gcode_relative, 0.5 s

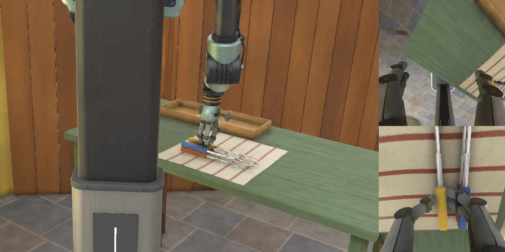R 442 -258 38, 0 0 -100, -82 57 0, 14, tips 0 -17 145, 12 14 146, -12 15 146. L 617 60 240, 0 0 -100, 0 -100 0, 126, tips 0 75 145, 12 -74 147, -12 -74 147. Base. Camera -1130 -110 660, 94 -5 -34, -3 -100 6

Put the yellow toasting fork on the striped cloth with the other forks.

T1 G91 G1 X0.2 Y-0.1 Z15.6 A0.0 B0.0 C0.0 S15.3
T1 M100 (thumb) 0.0 -23.2 10.0
T1 M100 (index) 0.0 21.4 9.1
T1 M100 (middle) 0.0 17.4 6.8
